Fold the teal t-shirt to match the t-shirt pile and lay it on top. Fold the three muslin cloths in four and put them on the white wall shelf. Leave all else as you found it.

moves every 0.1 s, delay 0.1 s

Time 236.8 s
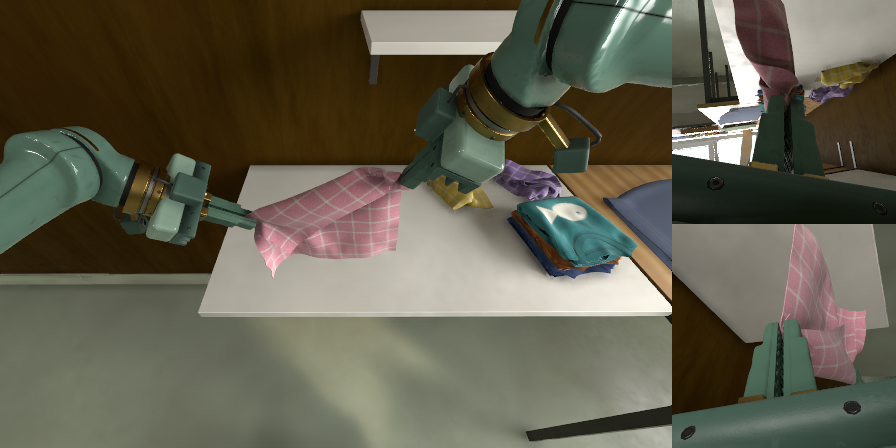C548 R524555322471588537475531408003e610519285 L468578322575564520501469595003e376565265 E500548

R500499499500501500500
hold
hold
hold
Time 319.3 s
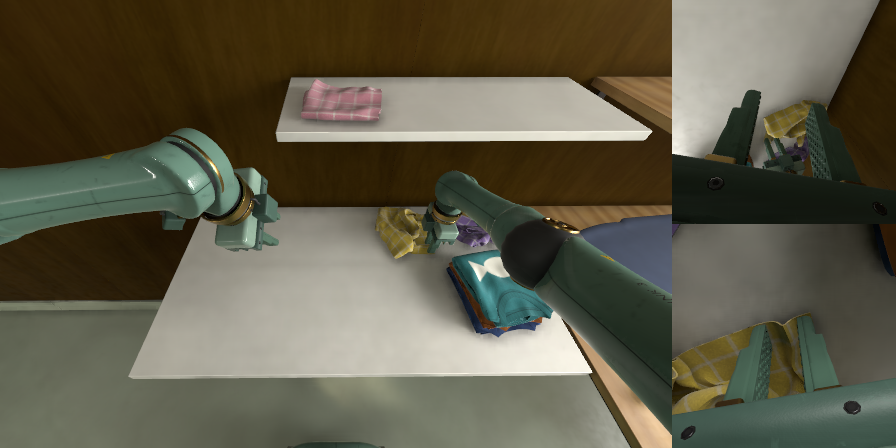C548 R567654368497600500499500400022e567570301 L473591329521589541500458591037e391549291 E500548

hold
hold
hold
R500502499500500501496
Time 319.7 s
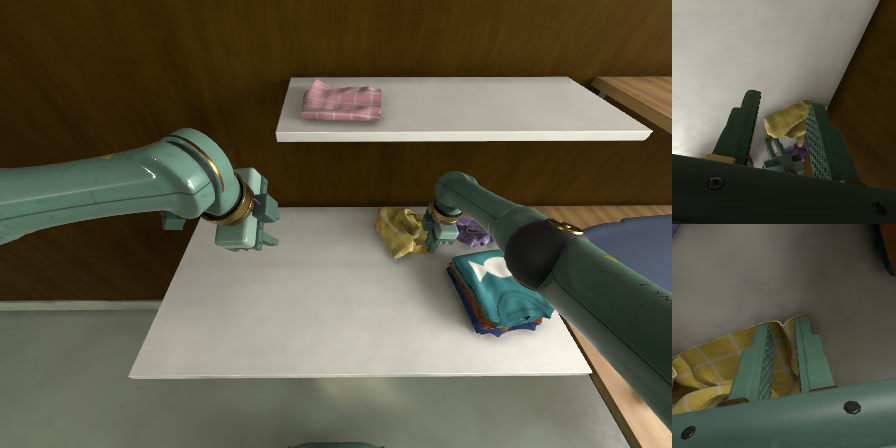C548 R567654368497600501499500400018e569570301 L473591329521589541500458591037e391549291 E500548

R500503498
hold
hold
R500503499499500500496
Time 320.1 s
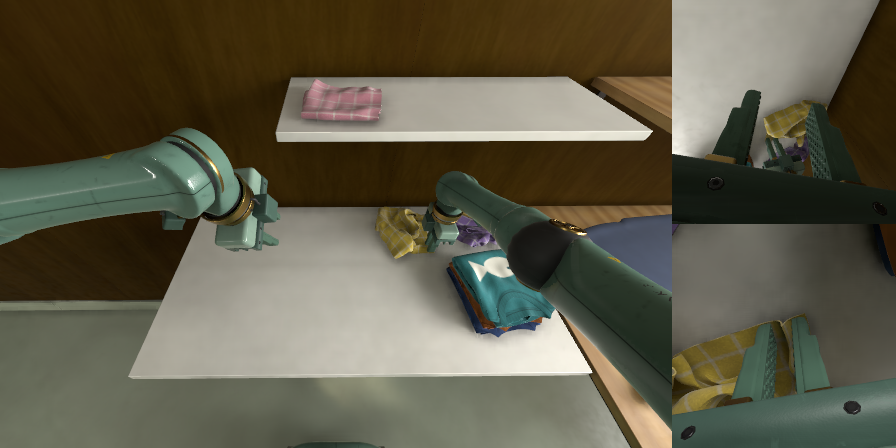C548 R567654368496600501499501400014e569570301 L473591329521589541500458591037e391549291 E500548

hold
R500503498
hold
R500503498500500500497
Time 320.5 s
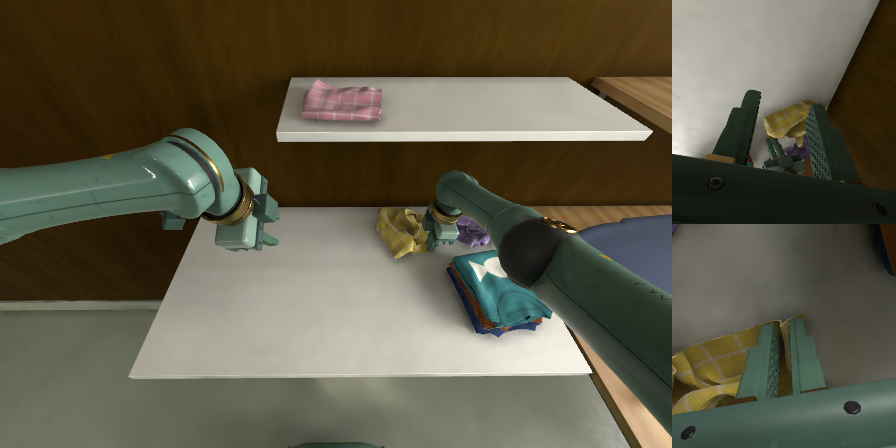C548 R567654368497600500499500400010e566570301 L473591329521589541500458591037e391549290 E500548

R500503499500500500506
hold
hold
R500503498500500500497
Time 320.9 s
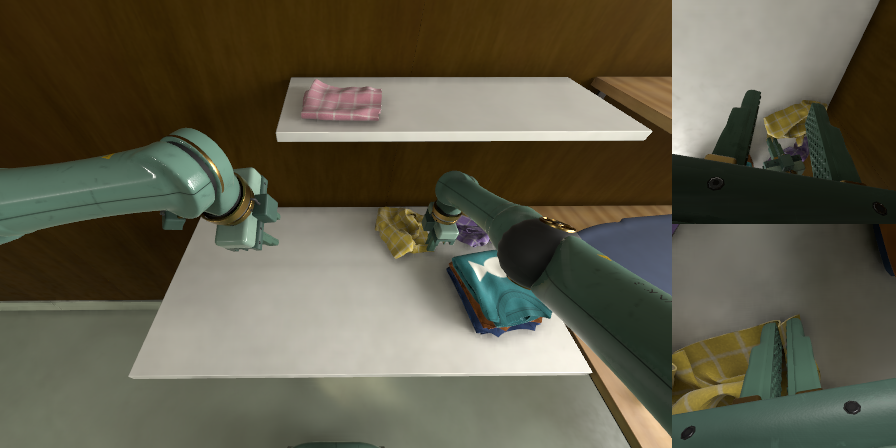C548 R567654368497600500499500400006e566570301 L473591329521589541500458591037e391549291 E500548

hold
hold
R500502499500500500504
R500502499500500500495
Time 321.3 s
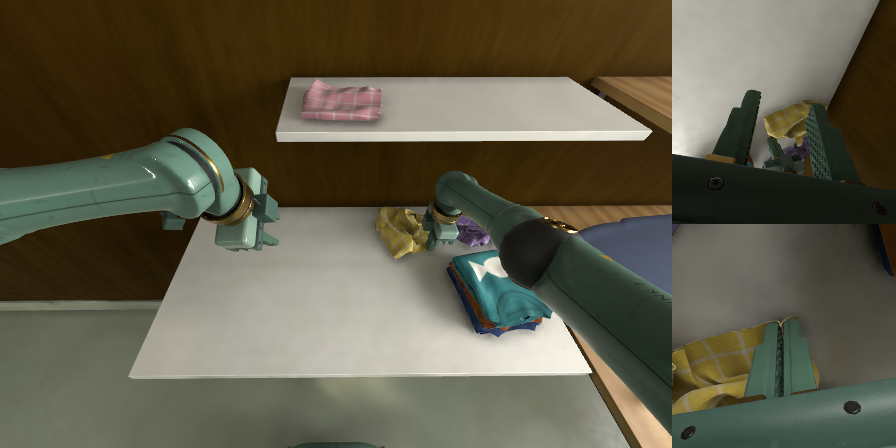C548 R567654368497600500499500400003e567570301 L473591329521589541500458591037e391549291 E500548

R500503499
hold
hold
hold
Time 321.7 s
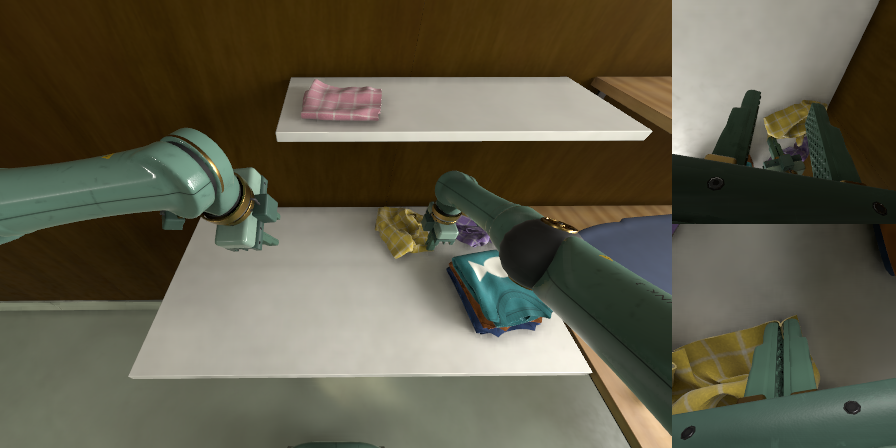C548 R567654368497600500499500400002e567570301 L473591329521589541500458591037e391549291 E500548

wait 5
R500501498500500501500e511502498
R499498496e528503495
R498494493499499502500e537503491
R497490490500499503500e539502491
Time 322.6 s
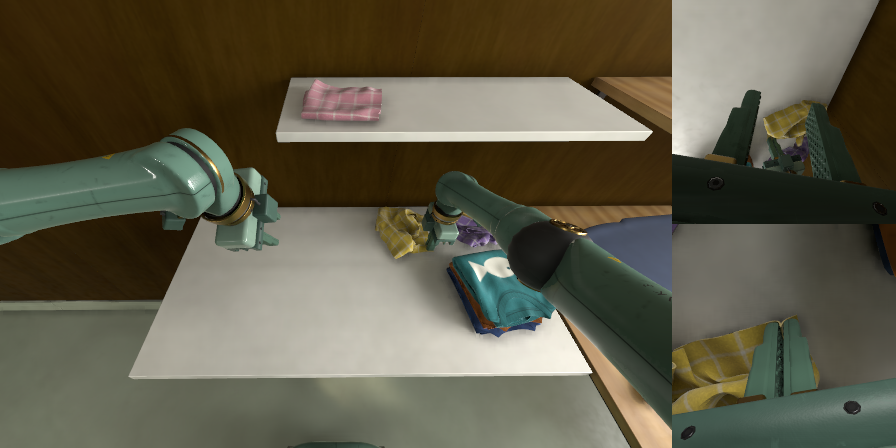C548 R567653367497600500499500400002e576571299 L473591329521589541500458591037e391549290 E500548

R494488487502500504500
R491489484504500504500
R487491480504499504500
R484491478504499504500
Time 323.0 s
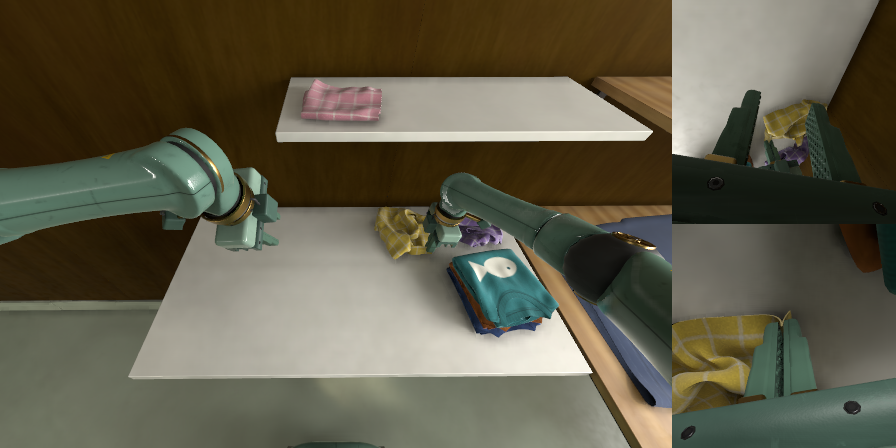C548 R564649362492600505500505400002e593571293 L473591329521589541500458591037e391549290 E500548

R480490476505500505500
R479491475505500505500
R478490475505499504500
R478490475504499504500
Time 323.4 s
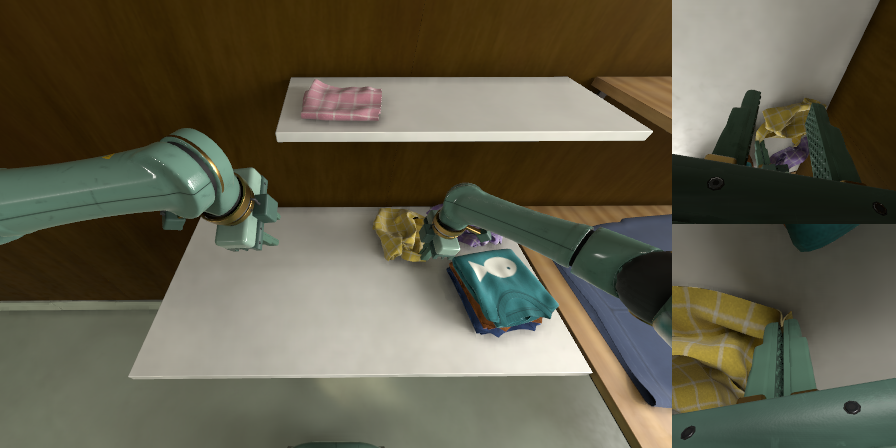C548 R556645352487598512500512401002e603571287 L473591329521589541500458591037e391549290 E500548

R479489476504499505500
R480487477504499506500
R480484477503499506500
R479483476502499507500
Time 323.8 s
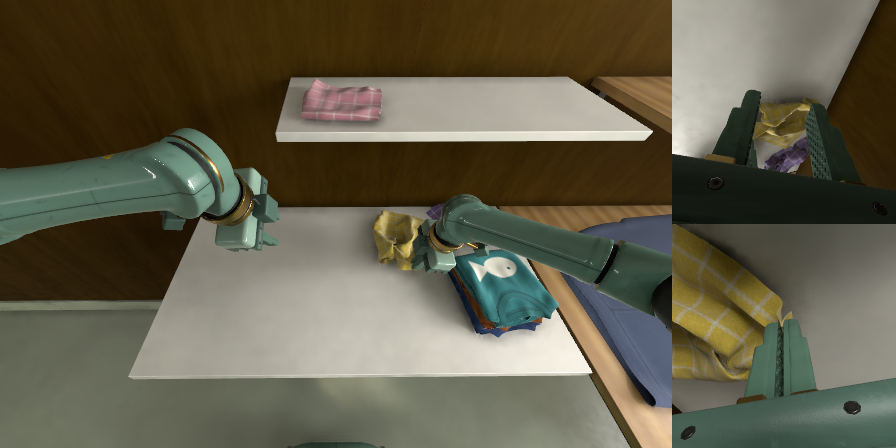C548 R548640343480596518500518402002e609570282 L473591329521589541500458591037e391549290 E500548

R479482476502498508500
R479480476502498508500
R479478477502498507500
R480477479502498507500
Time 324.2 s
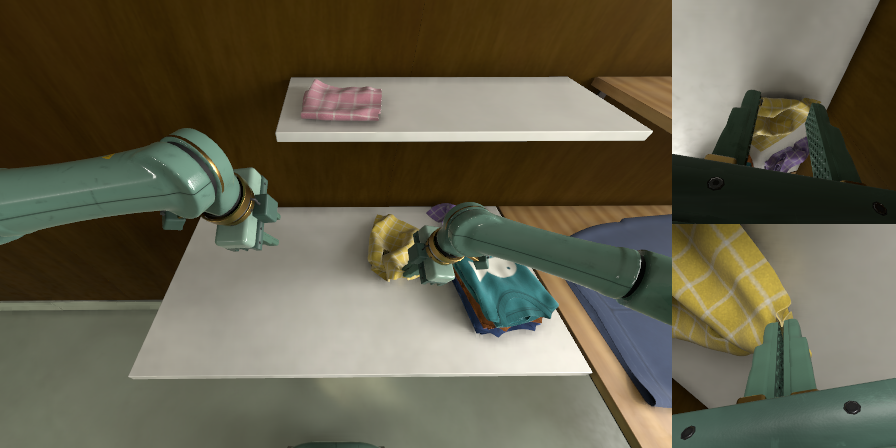C548 R539632333470593521500522402002e614569278 L473591329521589541500458591037e391549290 E500548

R482477482502498508500
R483476484503498508500
R486476488503498507500
R488474492502498507500
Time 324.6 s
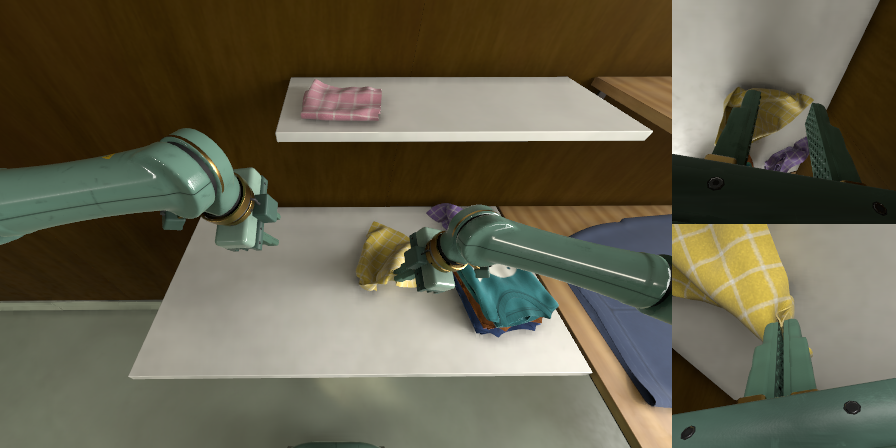C548 R532623325460589523500525403002e617568276 L473591329521589541500458591037e391549290 E500548

R489474495502498506500
R490473496503498506500
R491471496503498506500
R492470496503498506500
